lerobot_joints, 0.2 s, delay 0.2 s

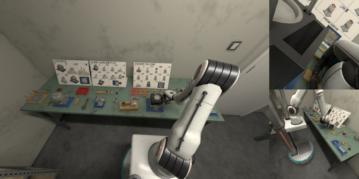R joints 26 35 124 116 28 -159, 582 -143 806, 5 1 -100, 99 12 5, 0, tips 25 52 154, 26 80 157, 9 62 99, -14 58 88, -30 57 80. Torso joints 571. Base. Head 3 49. Camera 19 160 1634, 65 3 -76, 5 -100 0
{"j1.pos": 25.8, "j2.pos": 35.0, "j3.pos": 123.8, "j4.pos": 115.5, "j5.pos": 28.4, "j6.pos": -158.7, "grip.pos": 0, "thumb_x.pos": 24.5, "thumb_y.pos": 52.1, "thumb_z.pos": 154.3, "index_x.pos": 25.8, "index_y.pos": 79.9, "index_z.pos": 156.7, "middle_x.pos": 9.4, "middle_y.pos": 61.7, "middle_z.pos": 98.9, "ring_x.pos": -13.9, "ring_y.pos": 58.3, "ring_z.pos": 87.9, "little_x.pos": -30.5, "little_y.pos": 56.6, "little_z.pos": 79.7, "t1.pos": 570.9, "forward.pos": 0.0, "left.pos": 0.0, "turn_left.pos": 0.0, "pan.pos": 3.0, "tilt.pos": 49.4}

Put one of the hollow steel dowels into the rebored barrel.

{"j1.pos": 25.8, "j2.pos": 34.7, "j3.pos": 123.9, "j4.pos": 115.1, "j5.pos": 28.3, "j6.pos": -158.2, "grip.pos": 0, "thumb_x.pos": 24.5, "thumb_y.pos": 53.8, "thumb_z.pos": 153.3, "index_x.pos": 25.9, "index_y.pos": 78.3, "index_z.pos": 156.1, "middle_x.pos": 9.3, "middle_y.pos": 61.7, "middle_z.pos": 97.4, "ring_x.pos": -14.0, "ring_y.pos": 58.3, "ring_z.pos": 86.9, "little_x.pos": -30.4, "little_y.pos": 56.7, "little_z.pos": 78.4, "t1.pos": 570.9, "forward.pos": 0.1, "left.pos": 0.0, "turn_left.pos": 0.0, "pan.pos": 3.0, "tilt.pos": 49.4}
